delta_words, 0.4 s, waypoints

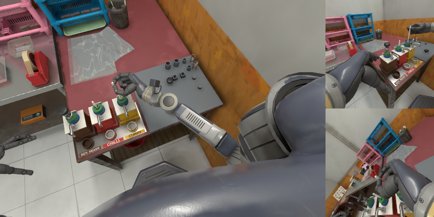R -194 508 345, -99 9 -14, -13 2 99, 0, tips 17 36 106, 19 54 108, 6 43 67, -10 42 60, -22 41 55. L -463 572 96, 55 79 26, 8 26 -96, 96, tips 15 12 123, 21 -106 124, 4 -106 125, -13 -107 122, -28 -104 102. Base. Head -22 64. Camera 764, 0 90 44, 100 0 0

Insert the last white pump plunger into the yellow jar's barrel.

R right 4 down 44 away 2 tipnear 1 tipleft 1t500503499i501497498m500501500r501500499l500500500 L right 0
